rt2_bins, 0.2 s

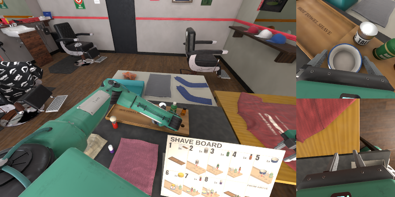R 630 -437 138, 0 0 -100, -92 -39 0, 45. L 637 189 47, 50 53 -69, 73 -69 -1, 110. Base. Head 27 41. Camera 132 36 698, 67 34 -66, 45 -89 0

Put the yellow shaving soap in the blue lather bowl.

0 128 128 128 128 128 128 151 128 128 130 128 128 128 0 128 128 128 128 128
